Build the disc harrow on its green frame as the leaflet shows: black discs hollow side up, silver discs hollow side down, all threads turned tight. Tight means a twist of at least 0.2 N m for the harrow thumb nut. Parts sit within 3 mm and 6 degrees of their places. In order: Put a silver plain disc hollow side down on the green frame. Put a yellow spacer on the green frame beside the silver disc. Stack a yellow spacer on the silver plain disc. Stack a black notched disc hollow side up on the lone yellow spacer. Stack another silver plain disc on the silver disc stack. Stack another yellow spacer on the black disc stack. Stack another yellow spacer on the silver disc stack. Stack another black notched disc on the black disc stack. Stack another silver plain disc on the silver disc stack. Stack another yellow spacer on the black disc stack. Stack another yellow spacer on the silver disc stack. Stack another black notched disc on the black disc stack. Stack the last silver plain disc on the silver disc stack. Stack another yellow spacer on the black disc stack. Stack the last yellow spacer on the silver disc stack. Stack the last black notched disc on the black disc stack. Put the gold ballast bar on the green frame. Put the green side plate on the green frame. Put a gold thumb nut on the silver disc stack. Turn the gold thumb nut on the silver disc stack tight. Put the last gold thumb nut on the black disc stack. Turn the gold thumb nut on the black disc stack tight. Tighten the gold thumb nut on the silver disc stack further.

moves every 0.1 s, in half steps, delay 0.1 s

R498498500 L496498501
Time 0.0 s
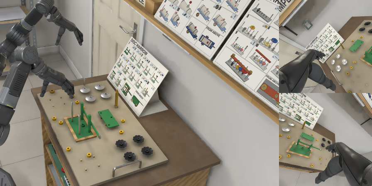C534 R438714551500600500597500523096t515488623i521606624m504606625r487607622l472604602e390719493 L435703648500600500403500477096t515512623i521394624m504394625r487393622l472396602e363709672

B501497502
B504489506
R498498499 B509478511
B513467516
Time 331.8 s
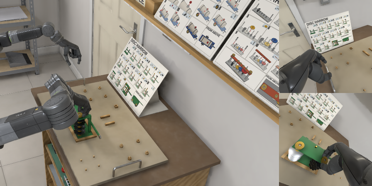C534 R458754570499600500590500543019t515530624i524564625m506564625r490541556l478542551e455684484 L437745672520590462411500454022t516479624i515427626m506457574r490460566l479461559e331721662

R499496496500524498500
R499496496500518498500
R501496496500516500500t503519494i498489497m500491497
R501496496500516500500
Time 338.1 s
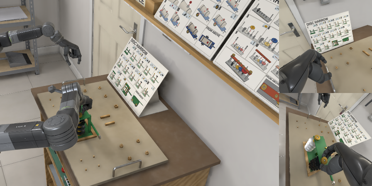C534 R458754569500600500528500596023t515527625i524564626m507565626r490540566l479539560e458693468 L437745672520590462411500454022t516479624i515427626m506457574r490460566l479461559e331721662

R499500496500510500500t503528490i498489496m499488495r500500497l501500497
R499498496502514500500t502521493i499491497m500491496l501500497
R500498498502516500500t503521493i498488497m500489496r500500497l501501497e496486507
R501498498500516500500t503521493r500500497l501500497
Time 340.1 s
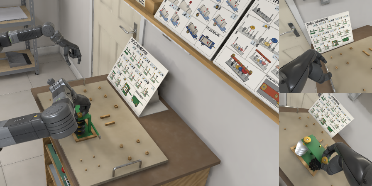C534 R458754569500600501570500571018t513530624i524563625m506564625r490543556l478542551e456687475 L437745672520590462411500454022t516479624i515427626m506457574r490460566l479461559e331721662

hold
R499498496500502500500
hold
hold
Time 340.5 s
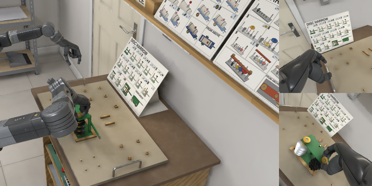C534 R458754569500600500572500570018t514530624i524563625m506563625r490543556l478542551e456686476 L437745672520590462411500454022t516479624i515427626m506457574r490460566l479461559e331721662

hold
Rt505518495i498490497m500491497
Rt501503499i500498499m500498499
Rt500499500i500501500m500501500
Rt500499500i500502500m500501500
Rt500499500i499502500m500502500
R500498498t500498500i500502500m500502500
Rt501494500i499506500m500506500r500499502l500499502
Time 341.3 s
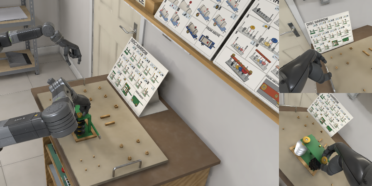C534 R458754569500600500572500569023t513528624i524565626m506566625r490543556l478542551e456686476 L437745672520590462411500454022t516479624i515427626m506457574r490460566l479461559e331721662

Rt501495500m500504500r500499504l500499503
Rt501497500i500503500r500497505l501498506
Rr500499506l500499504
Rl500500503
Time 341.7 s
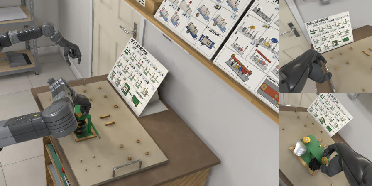C534 R458754569500600500572500569033t514523624i524571626m506570625r490541560l478540554e456686476 L437745672520590462411500454022t516479624i515427626m506457574r490460566l479461559e331721662

R499498496500496500500r500501503l500500502
R499498496500484500500r500500502
R500498498500460500500r500500502e502508475
R500498498500440500500l501500501
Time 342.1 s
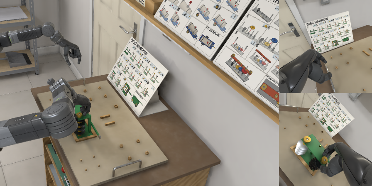C534 R458754569500600500568500573033t514522624i524571626m506570625r490541565l478540558e456687475 L437745672520590462411500454022t516479624i515427626m506457574r490460566l479461559e331721662

R499498496502432501500r500500501
R500498498502444501500
R501496498502468500500l500499501
hold
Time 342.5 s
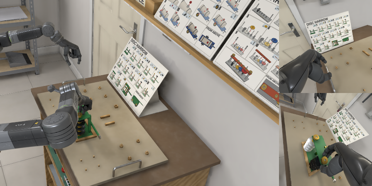C534 R458754569499600500531500595033t514522624i524571626m506570625r490540566l479540559e457692469 L437745672520590462411500454022t516479624i515427626m506457574r490460566l479461559e331721662

hold
hold
hold
hold
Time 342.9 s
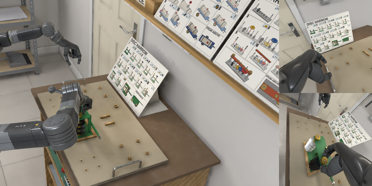C534 R458754569500600500526500596033t514522624i524571626m506570625r490540566l478539560e458692468 L437745672520590462411500454022t516479624i515427626m506457574r490460566l479461559e331721662

R500500498t501501500i499497500m500498500
Rt501507500i499494500m500495500
R498498499500502500500t501510500i500494500
Rt500504500i500494500m500495500
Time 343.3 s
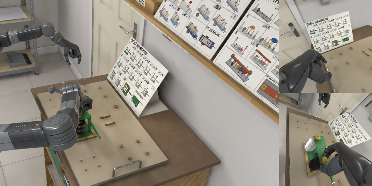C534 R458754569500600500527500596029t515524624i524568626m506568625r490540566l478539560e458693468 L437745672520590462411500454022t516479624i515427626m506457574r490460566l479461559e331721662

R500498498500502500500t500498500i500494500m500495500
Ri500499500m500495500
R499498496500504500500t501508499i499496499m500498499
R499498494500506500500t502520494i498491496m500493496r500500497l501501498
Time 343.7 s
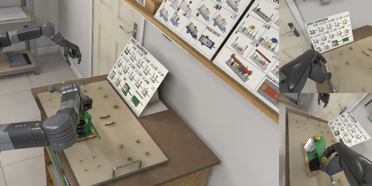C534 R458754570500600500528500596023t515526624i524563626m506563626r490540566l478539560e458692468 L437745672520590462411500454022t516479624i515427626m506457574r490460566l479461559e331721662

R499498496500510500500t502524493i498488496m500491495
R500498498500514500500t502521493m500490495r500500497l501500497
R500498498500516500500t502521493i498487496m500489495r500500497l501500497
R500498498500516500500t503522493r500500497
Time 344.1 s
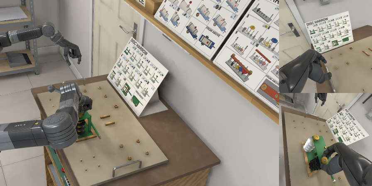C534 R458754570499600500535500594019t514529624i524563625m506563625r490540563l479540557e457691469 L437745672520590462411500454022t516479624i515427626m506457574r490460566l479461559e331721662

R499496496500516500500t504523492m499488495r500500497l500500498
R501496496500518498500t505527490i498486495m499487494r500500497l500500498e496484507
R501498496500518498500t506529488i497485494m499485493l500500498
R499498496500518500500t507530488i497484494r500501497l500501498
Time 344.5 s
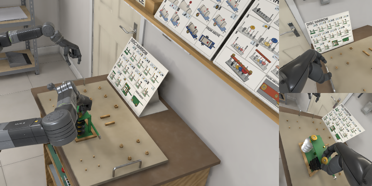C534 R458754570500600500546500589018t513529624i524562625m506563625r490540560l479539554e457689470 L437745672520590462411500454022t516479624i515427626m506457574r490460566l479461559e331720662

R501498496500518500500l500501498
R501496498500516500500t509529489
R501496496500516500500
R501498496500518500500t509529488r500501499l500501499
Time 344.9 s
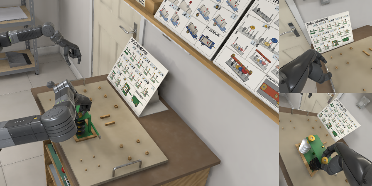C534 R458754570500600500555500583018t511530624i525561625m507564625r490541557l479540552e456688472 L437745672520590462411500454022t516479624i515427626m506457574r490460566l479461559e331720662

R501498496500514498500
R499496496500508498500
R501498496500506500500t510530488r499502499
R501498496500506500500
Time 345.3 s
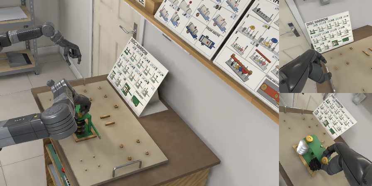C534 R458754570500600500564500577018t512530624i525561625m507564625r490542556l478541551e456687474 L437745672520590462411500454022t516479624i515427626m506457574r490460566l479461559e331720662

R501496496500508500500
R499498496500508500500
R500498498500506500500
R501496496500506500500
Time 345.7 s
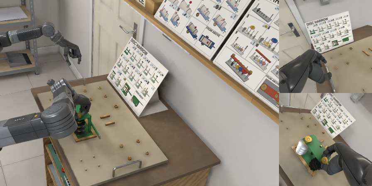C534 R458754570500600500567500574018t513530624i525561625m507564625r490543556l478542551e456686475 L437745672520590462411500454022t516479624i515427626m506457574r490460566l479461559e331720662

R501496496500506500500t511530488
R499498496500506500500
R499498496500508500500
hold
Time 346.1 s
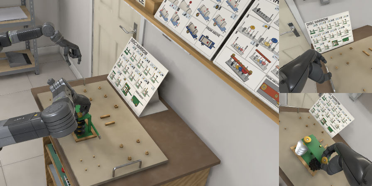C534 R458754570500600500570500572018t513530624i525562625m507563625r490543556l478542551e456686475 L437745672520590462411500454022t516479624i515427626m506457574r490460566l479461559e331720662

R500498498500504500500
hold
hold
Rt511530488
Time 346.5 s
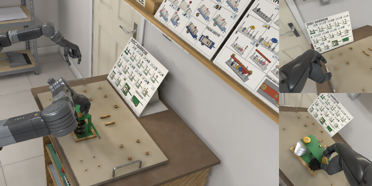C534 R458754570500600500572500570018t514530624i525562625m507563625r490543556l478542551e456686476 L437745672520590462411500454022t516479624i515427626m506457574r490460566l479461559e331720662

Rt507517495i498491497m499491497
Rt501502500i500499500m500499500
Rt500499500i500501500m500501500
R499498496t500499500i500502500m500502500
Rt501499500i500502500
Rt501498500i500502500m500502500
Rt501494500i500507500m500506500r500499502l500499501
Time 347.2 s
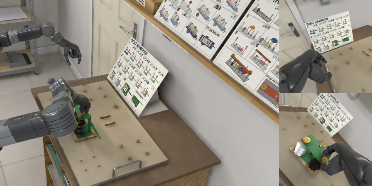C534 R458754570499600500572500569023t513527624i525564626m507566625r490543556l478542551e456686476 L437745672520590462411500454022t516479624i515427626m506457574r490460566l479461559e331720662

Rt501495500i499508499r500498506l501498505
Rt501497500i498505500m500503500r500499504l500499504
Rt501500500i499501500r500497504l500499503
Rr500498504l500500502
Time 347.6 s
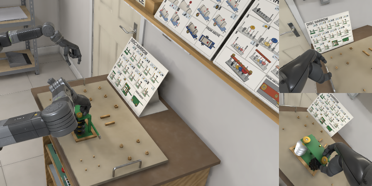C534 R458754569499600500572500569034t514522624i524572625m507571625r490542560l478540555e456686476 L437745672520590462411500454022t516479624i515427626m506457574r490460566l479461559e331720662

R499498496500496500500i500499500
R499498496500482500500l501500502
R500498498500458500500r500500502e502510475
R501498498500440500500l500500502
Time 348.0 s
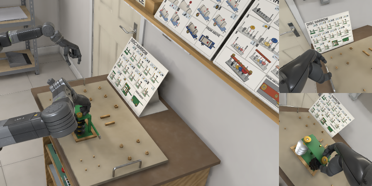C534 R458754569500600500568501573033t515523624i524571625m506571625r490540564l478540557e456686475 L437745672520590462411500454022t516479624i515427626m506457574r490460566l479461559e331720662

R501496496502432500500r500501502l500500502
R500496498502444500500
R500498498502472500500
hold
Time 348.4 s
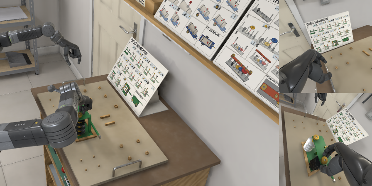C534 R459754569500600500530500595033t515523624i524571625m506571625r490540566l478540559e457691469 L437745672520590462411500454022t516479624i515427626m506457574r490460566l479461559e331721662

hold
hold
hold
hold
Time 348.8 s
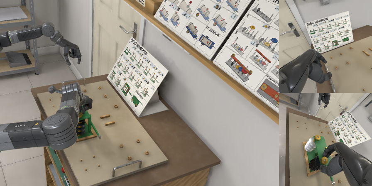C534 R458754569500600500527500596033t515523624i524571625m506571625r490540566l478540559e457692468 L437745672520590462411500454022t516479624i515427626m506457574r490460566l479461559e331721662

Ri500499500m500499500
Rt500505500i500495500m500495500
Ri500495500m500495500
R497498497500502500500t500505500i500495500m500495500
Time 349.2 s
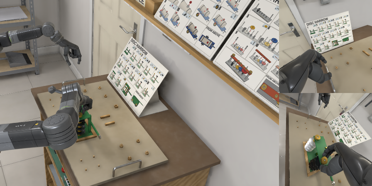C534 R458754569500600500527500596028t515525624i524568626m506568625r490540566l478540559e457692468 L437745672520590462411500454022t516479624i515427626m506457574r490460566l479461559e331721662

Rt500504500i500494500m500495500
R500498498t500504500i500494500m500495500
R500498498500502500500t501506499i499497499m500497499r500500499
R499500496500504500500t502518494i498492497m499493496r500500497l501500498
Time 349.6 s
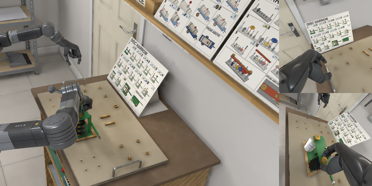C534 R458754570500600500528500596022t515527625i524564626m507564626r490540566l478540559e457692468 L437745672520590462411500454022t516479624i515427626m506457574r490460566l479461559e331721662

R499500496500506500500t503529489i497487495m499488494
R499498496500510500500t504530488i498485495m499486494r500500497l501501497
R500498498500514500500t504530488i498484494m500484493r500500497
R500498498500516500500t505529488r500500497l501500498e496486509
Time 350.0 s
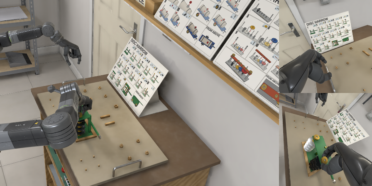C534 R458754569500600500534500594019t513530624i524564625m506564625r490540563l479540557e457691469 L437745672520590462411500454022t516479624i515427626m506457574r490460566l479461559e331721662

R500496498500516500500t506529488r500500497l500500498
R500496498500518500500r500500497l500500498
R500498498500518500500
R498498499500516500500t508527490i497486495m498486494r500501497l500501498
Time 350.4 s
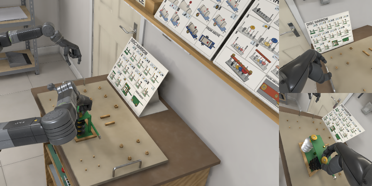C534 R458754569500600500544500590018t512530624i525563625m508564625r490540560l479540554e457689470 L437745672520590462411500454022t516479624i515427626m506457574r490460566l479461559e331720662

R500496498500516500500t509528489m498485494l500501498
R500496498500518500500t509530488i496485495l500501498
R499498496500518498500t508527489i496487495m499486494r500501499
R499498496500516498500t508530488i496486495m499485494
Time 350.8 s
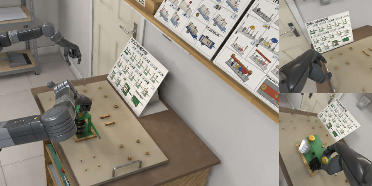C534 R458754570499600500555500584018t513530624i525562625m506564625r490541557l478541552e456687472 L437745672520590462411500454022t516479624i515427626m506457574r490460566l479461559e331720662

R501498496500516500500i497485495m499485493r500501499
R501498496500518500500r499501499
R501498496500518500500t509529488m500484493
R501498496500514500500
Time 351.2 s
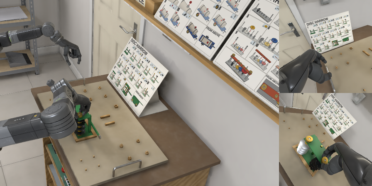C534 R458754570500600500565500576017t512531624i524562625m505564625r490542556l478542551e456686474 L437745672520590462411500454022t516479624i515427626m506457574r490460566l479461559e331720662

R501498496500508500500
R501498496500506500500
R501498496500508500500t511530488r500501500e496492509
R501498496500508500500
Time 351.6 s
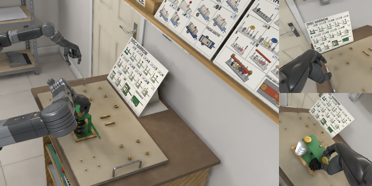C534 R458754570500600500569500572018t512530624i524562625m507564625r489542556l478542551e456685475 L437745672520590462411500454022t516479624i515427626m506457574r490460566l479461559e331720662

R501498496500506500500
hold
R499498496500500500500t512530488
hold
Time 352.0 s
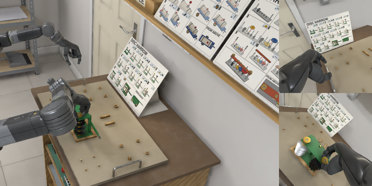C534 R458754570500600501572500570018t512530624i524562625m507564625r490543556l478542551e455684476 L437745672520590462411500454022t516479624i515427626m506457574r490460566l479461559e331721662

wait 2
Rt513530487i497485494
hold
Rt507517494i498492497m499491496
Rt499502500i499499500m500499500
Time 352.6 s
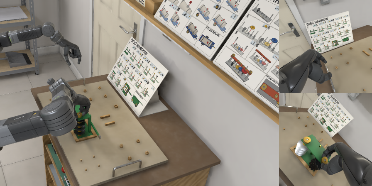C534 R458754570500600500571500570018t514530624i525562625m507564625r490543556l478542551e455685476 L437745672520590462411500454022t516479624i515427626m506457574r490460566l479461559e331721662

Rt498499500i500501500m500501500
Rt499499500i500501500m500501500
Rt500499500i500502500m500502500
Rt500498500i500502500m500502500
